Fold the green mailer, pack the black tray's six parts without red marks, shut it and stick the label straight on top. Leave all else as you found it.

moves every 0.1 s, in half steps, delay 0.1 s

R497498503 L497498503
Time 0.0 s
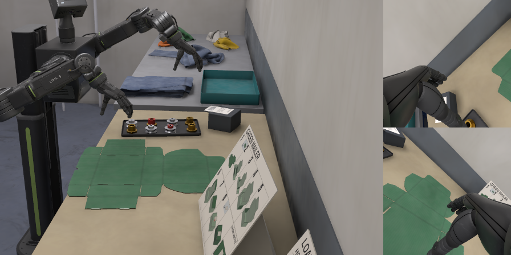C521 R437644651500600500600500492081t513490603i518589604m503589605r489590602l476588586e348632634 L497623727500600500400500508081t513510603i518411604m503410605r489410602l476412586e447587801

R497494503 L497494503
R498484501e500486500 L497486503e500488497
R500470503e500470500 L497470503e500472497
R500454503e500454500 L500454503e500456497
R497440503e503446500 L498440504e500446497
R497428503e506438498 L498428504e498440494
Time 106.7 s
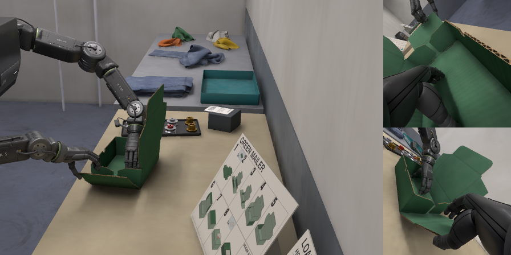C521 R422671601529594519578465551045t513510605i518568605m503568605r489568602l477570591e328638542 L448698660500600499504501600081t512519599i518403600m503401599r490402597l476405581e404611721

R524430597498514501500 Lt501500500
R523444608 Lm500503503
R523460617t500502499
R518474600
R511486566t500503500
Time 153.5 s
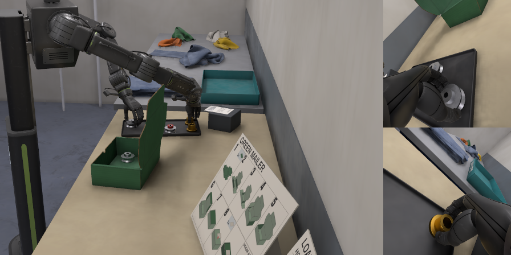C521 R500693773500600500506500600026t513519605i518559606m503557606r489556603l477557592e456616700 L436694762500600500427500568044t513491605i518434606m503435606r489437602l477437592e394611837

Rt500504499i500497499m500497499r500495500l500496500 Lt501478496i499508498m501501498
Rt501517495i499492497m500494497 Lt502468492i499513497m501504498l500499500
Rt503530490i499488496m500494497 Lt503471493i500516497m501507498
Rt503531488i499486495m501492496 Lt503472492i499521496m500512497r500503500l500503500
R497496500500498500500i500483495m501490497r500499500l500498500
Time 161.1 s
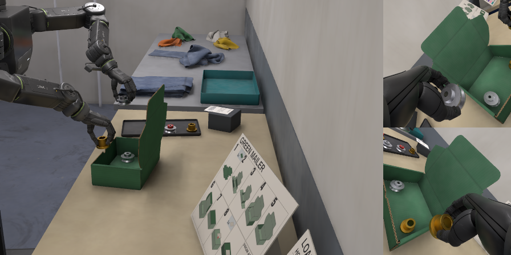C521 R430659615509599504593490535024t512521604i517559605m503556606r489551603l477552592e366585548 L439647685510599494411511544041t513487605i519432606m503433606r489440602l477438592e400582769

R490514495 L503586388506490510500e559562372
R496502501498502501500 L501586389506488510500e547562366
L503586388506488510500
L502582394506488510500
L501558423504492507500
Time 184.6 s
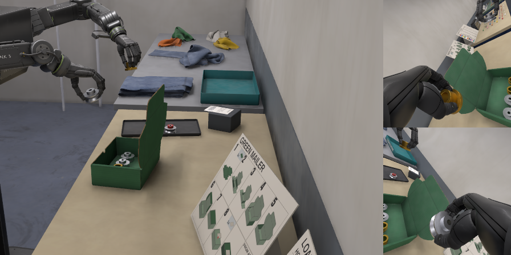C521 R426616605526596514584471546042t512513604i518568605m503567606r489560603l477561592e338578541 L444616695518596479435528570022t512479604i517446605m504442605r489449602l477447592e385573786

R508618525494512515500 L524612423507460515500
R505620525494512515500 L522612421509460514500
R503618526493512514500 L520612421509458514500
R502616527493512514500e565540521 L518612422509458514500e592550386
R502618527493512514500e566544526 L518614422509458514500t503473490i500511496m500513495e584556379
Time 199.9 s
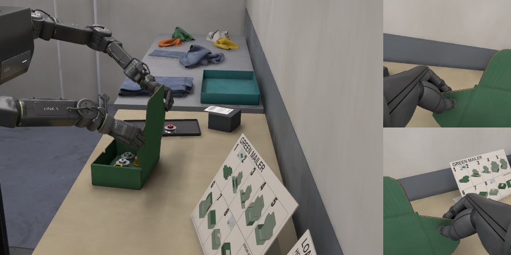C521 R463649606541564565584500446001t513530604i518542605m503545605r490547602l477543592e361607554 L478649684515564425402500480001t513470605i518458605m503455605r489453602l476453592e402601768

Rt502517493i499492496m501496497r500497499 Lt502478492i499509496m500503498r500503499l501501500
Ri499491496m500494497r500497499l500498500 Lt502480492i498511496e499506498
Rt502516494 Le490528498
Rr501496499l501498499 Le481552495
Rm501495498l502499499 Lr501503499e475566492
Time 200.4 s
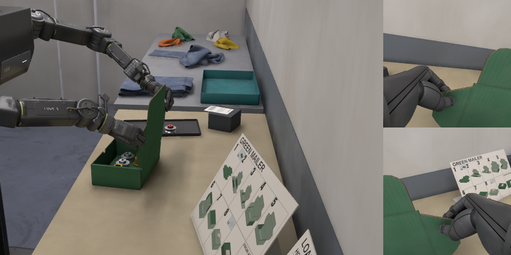C521 R463649606541564565584500446000t513532604i518542605m503544605r489546602l476540592e361607554 L478649683515564425402500480000t512468605i515458605m503456605r489454602l476453592e401605768

Le471574488
Le469578482
Le465582474
Le463586466
Le461588457
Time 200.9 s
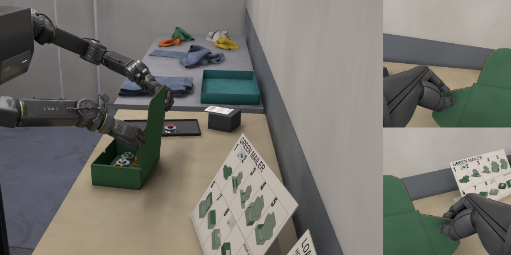C521 R463649606541564565584500446000t513532604i518542605m504544605r490546603l476540592e361606554 L478649683514564425402500481000t512468605i515458605m503456605r490454602l476453592e394620765

Le461590447
L500500503e464582442
R497498500500498500500 L500500503500496500500e473560452
R494498502500500500500 L491500502502492499500
R487498506500508500500 L470500499502480499500
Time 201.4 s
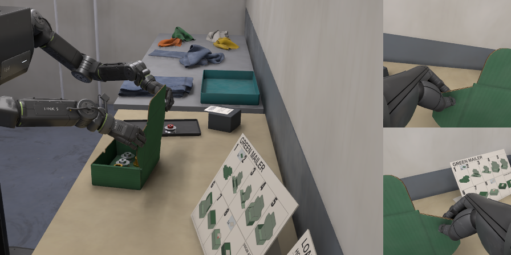C521 R463649606541564565585500447000t513532604i518542605m504544605r490546603l477540592e361606554 L477649683515564425402499480000t512468605i515458605m503456605r490454602l476453592e387634756

R476498512500516500500 L451500497502468499500
R469498516500522500500t501516494l503499500 L435500494499458498500
R464500520500528500500 L430502488497452500500t502482493i502513495
R458500528500534500500 L431504483496450498500
R450500537503542500500e495540519 L431506477496450498500
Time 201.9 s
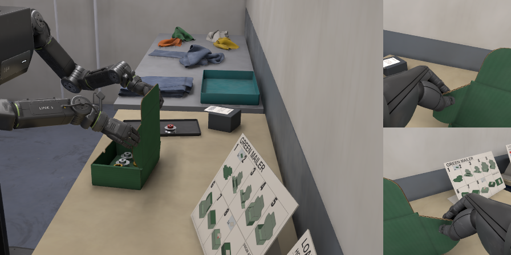C521 R458649608550565557575499434000t512532604i518541605m504545605r490548603l478540592e357611554 L467649683535565432411500454000t512467604i514456606m503455605r490455602l477453592e376645749

R445502546504546499500t504515494i499493497r500494497l499500500e503548529 L440508475495452497500
R446504551505548496500e512554539 L448508473495452497500
R454506551503548495500i499491496m500493496e521560550 L457510474495452497500
R469498568505540490500i500489495e518586574 L462512474495454497500t500484493l500501500
R486486583507528489500e479652633 L465514480495462497500
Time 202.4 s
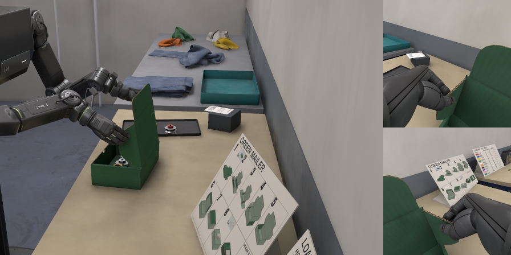C521 R448650615567563539551499414000t512533603i517545606m503544605r489544601l477539592e358622561 L458650679558562447432501427000t514466604i514455606m503456605r490457601l477454592e365654732

R487496540503530495500t503513495i499489496m501495498r501500500e419692683 L467516483493470495500
R481510505502532499500e408662677 L467520486493478495500t500483493i503516494l500501500
R477522488501534502500t499515494i498486495r500501501e427604640 L467522486495482494500
R469524500502536496500e444568620 L457534492492480491500e454508486
R462526514502538490500e444554623 L446548495491478486500
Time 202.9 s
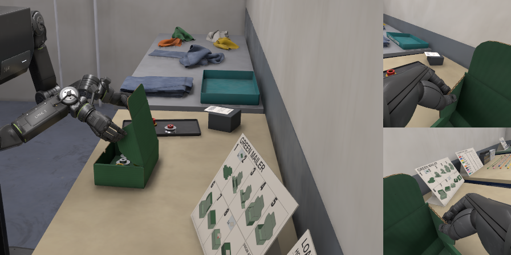C521 R445651619575561525532500405000t513533603i518546607m504544605r490544602l477540592e345650591 L452653679570557458448501415000t517465604i517453607m503456605r490457601l477455592e357656725

R450536521503538485500e426548623 L440564501489480483500
R441546523503534479500t503515494r500499500e409536616 L442576502489484481500
R440558519502528477500e404524594 L450582503490490482500e446500522
R445566515502520477500e412512563 L459582501491496484500e464498528
R452572512502514480500e428504532 L475564498e481498524
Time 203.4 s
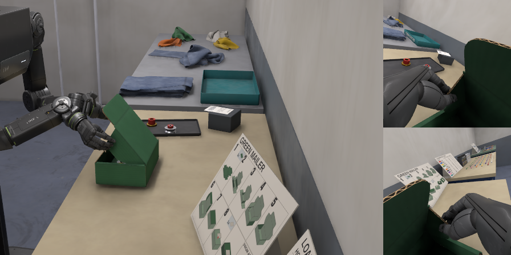C521 R435661622586550508510500400000t513533604i519544606m504545606r490544602l477540592e329657611 L442666680582545464459501409000t517466604i517455606m503456604r490457601l477455592e344657727

R458570509503508482500 Li500513495m500501499l500501500
R472552508t505515494i498490496m500494497r500498499 L496520495497502500500
hold
R492514506500500497500 Lt499482492i497515494m501503499l500501500
hold
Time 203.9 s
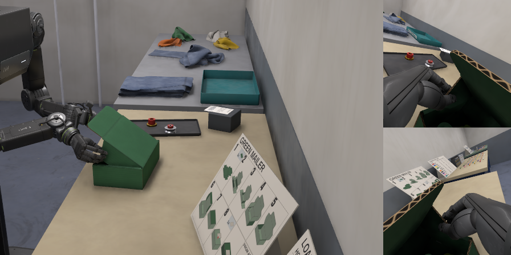C521 R430670623590542505506500400000t515533604i519545606m504544605r490543602l477540592e321657612 L440671681583543463459500409000t516465604i518454607m503455605r490456601l477456592e343657729

hold
Lt502483492i502512496l500501500
hold
hold
R498500501500500500500 Lt503483492i501514495
hold
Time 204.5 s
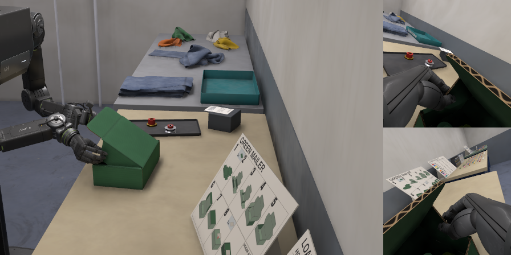C521 R430670623591542505505500400000t516533604i519545606m504544605r490543601l477540592e321657612 L440671680582543463459500409000t516465604i518454607m504455605r490456601l477458592e343657729

hold
R498500501 Li498515494l500501500
Rt501509496i498493497m500497498 Lt501489496i498509497m500502499
R498502501501496502500t500502500i500499500m500499500 L499496496499500498500t500498500i500501500m500501500l501500500
Rt500499500i500501500m500501500r500501500l500501500 L499496496499498498500t500501500i500499500m500499500r500499500l500498500
R498500501500494500500t500499500i501501500m500502500r500502500l500502500 L499496496499496498500t500501500i500498501m500498500r500498500l500497500
R487498503500496500500t500498500i500502500m500502500r500503500l500503500 L487496500t500502499i500497500m500497499r500497500l500497500
R453496506500500500500t500497500i501506501m500503500r500503500l500503500 L454494510500502500500t500502500i500497500m500497500r500496500l500497500
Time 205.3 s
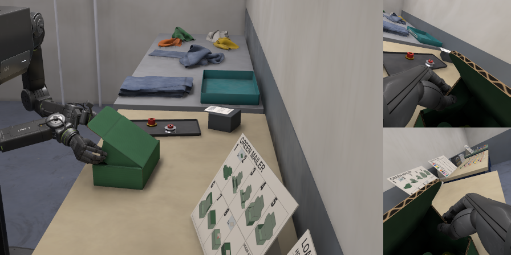C521 R430671623590542507507500400002t516532604i519546607m504546605r490544601l477541592e321657612 L440671680583542464460500408002t517467604i518452607m504453605r490455601l477456592e343657728

R419494500500504500500t499492500i500511499m500508500r500508500l500510500 L424492530500504500500t499507500i500492499m500492500r500492500l500491500
R397490480t498488501i500515498m500511500r500512500l499516500 L412488561t498513500i500486497m500488500r500489501l500486500e411478562
R399482452t498491500i499511498m500510500r500511501l500513500e397472471 L427484587502504499500t497510500i499490498m500491500l500487500e414470575
R420472418t498496500i499505499r500507501e409468451 L458474606i499496499r500494501e437464590
R450462403494496500500t498499500i499500500l500505500 L487466605506508498500t498502500l500496500
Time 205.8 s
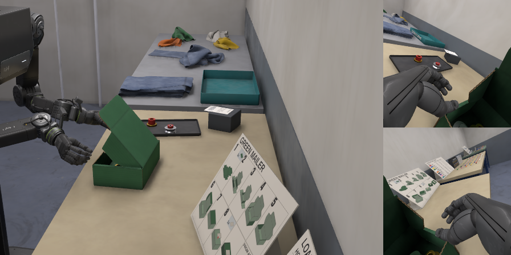C521 R413669618590542506506500400026t514520605i519560605m504558605r490557602l477557592e303653607 L427669690582543462458500409026t514479604i518439605m504441605r490443602l477441592e328652741

R482450416486484502500i499498500 L506470584513520497500
R504444442479474502500r500501500 L515478558520530496500i500501500
R516446466471468503500 L516486534525536495500
R520448483469466503500 L514490522526538497500
R522452492469464503500 L511492517527540495500
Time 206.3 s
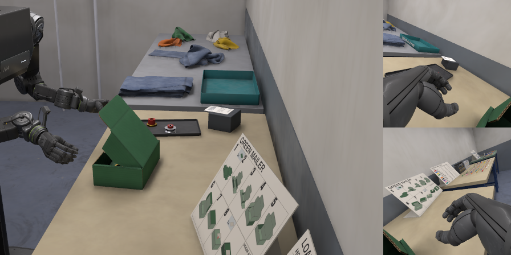C521 R411659605588545513520489403026t513520605i518559605m504559605r490559602l477561592e300647590 L428664704576546454444511418027t513480604i517441605m504441605r490441603l477439592e330644760

R521454498469464503500 L510494515527540495500e541448583
R523456502469464503500 L510496512527542495500
R523458502469464503500e533462418 L510496512526542497500
R523458502469464503500e537456417 L509498511526540497500
R523458502469462503500 L511498509526540497500
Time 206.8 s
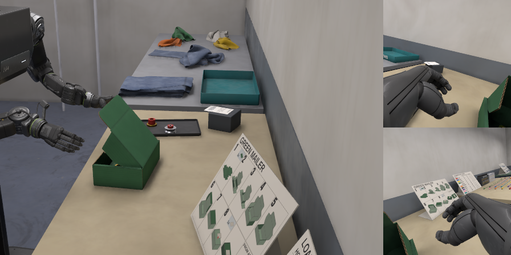C521 R415650605582551524544469416026t513520605i517559605m504559605r490559602l477561592e306640574 L429664707562554443424526441027t513480604i517441605m504441605r490441603l477439592e338633776

R521456503469462503500 L509498508527540495500
R521456503469462503500 L509496508529542497500
R522456505470464505500 L509496508529542497500
R524456503470464505500 L509498508527542495500
R524456506470464505500 L508500506526540497500
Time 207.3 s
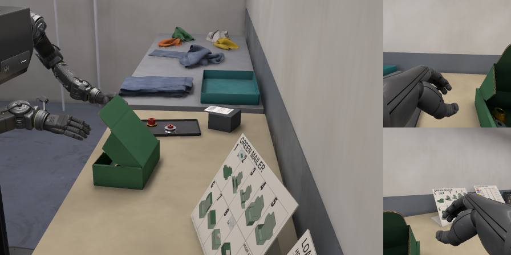C521 R420642606573560533565454439026t513520605i517559605m504559605r490559602l477561592e314629559 L431664708546564439412537471027t513480604i517441605m504441605r490441603l477439592e347622786

R524456506469464503500 L508498504526540497500
R522456510469464503500 L507500505526540497500
R523454515470464505500 L507500505526542494500
R525452523468464506500 L507502505526542494500
R528450534468466506500 L508502506526542494500
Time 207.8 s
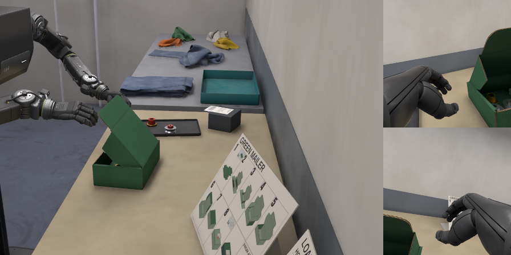C521 R425633608562570536578446469026t513520605i517559605m504559605r490559602l477561592e325616549 L433664709531574440409542505027t513480604i517441605m504441605r490441603l477439592e355612790

R532448554468468509500 L508502506526542494500
R534450578469474510500 L508504506525542495500
R534458605475484513500e634536544 L507504505523542493500
R532464625480494514500e654548571 L507506505523540493500
R531470636485500513500e664546595 L507508505523542493500
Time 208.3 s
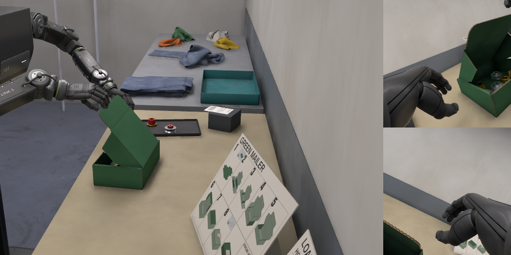C521 R432625622551580530585448494026t513520605i517559605m504559605r490559602l477561592e347618553 L434666710517583447418542539027t513480604i517441605m504441605r490441603l477439592e363606791

R523474624488502510500e645536598 L507510505522542492500
R514482585492502506500 L504512505522542492500
L504514505521542490500
L503514503521544490500
L503518500519544489500
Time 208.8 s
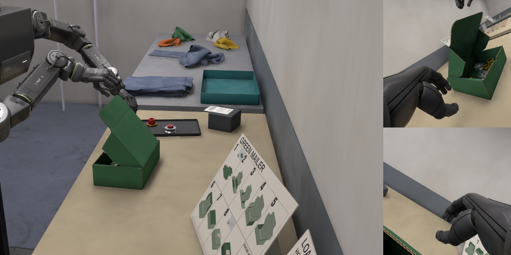C521 R436621641547585524588453496026t513520605i517559605m504559605r490559602l477561592e366623566 L436669711508590456436538567027t513480604i517441605m504441605r490441603l477439592e370604790

L504522499518544490500
L504528499515544490500
L503532500514546488500
L503536500511546488500
L503536500511546488500
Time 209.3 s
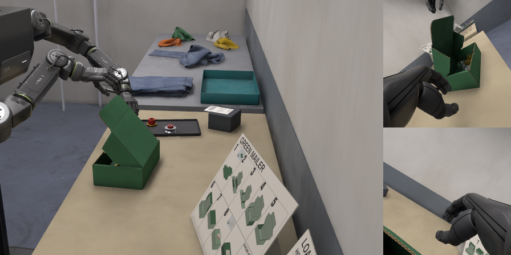C521 R436621641547585524588453496026t513520605i517559605m504559605r490559602l477561592e366623566 L436674712502594465464533587027t513480604i517441605m504441605r490441603l477439592e374610785

L502536499511546488500
L502536499511546488500
L502532499509540489500
L502520499506526492500
R497498500
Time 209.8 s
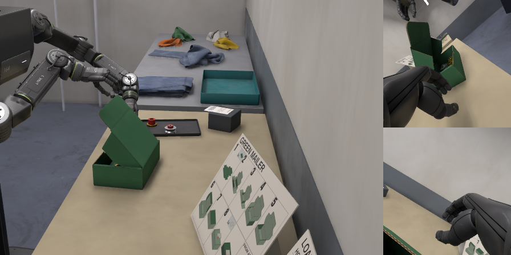C521 R436621641547585524588453496026t513520605i517559605m504559605r490559602l477561592e366623566 L437682712500596471495529596027t513480604i517441605m504441605r490441603l477439592e380617779

L497502500
hold
hold
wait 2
Lt501499500i500498501
Lt519490499i501489501m499493502r499497500
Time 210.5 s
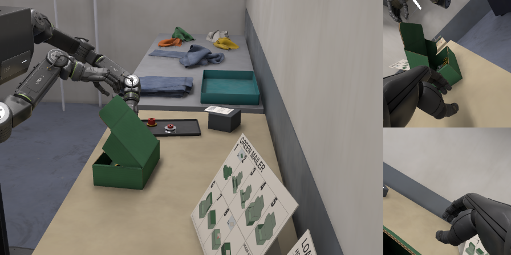C521 R436621641547585524588453496026t513520605i517559605m504559605r490559602l477561592e366623566 L437683712500596472499528596027t513480604i517441605m504441605r490441603l477439592e380617779

Lt538474490i502466495m499470503r499486501l498494500
Lt541458477i504449483m500453496r497460496l494481496
Lt523450465i504456479m500445482r497449486l492469489
Lt497455466i503474482m501461479r497459483l493469483
Lt489473479i501490490l496478484
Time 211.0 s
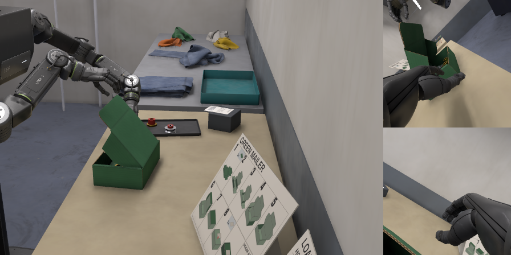C521 R436621641547585524588453496026t513520605i517559605m504559605r490559602l477561592e366623566 L437683712500596472499528596034t560433577i522387589m503385598r487395596l470414586e380617779

Lt491489491i501495495m500492492r499492493l498488490
Lt494496499i500497497r500494493l499495495
R502502509t500496500i500504500m500503500r500504500l500504500 L495500488m500498498r500495495
R516512534500498500500t500490500i500510500m500509500r500509500l501508500 L492506462l499499498
R529522559t500485500i500514500m500514500r500514500l500514499 L486510436500498500500t499499499l499498498
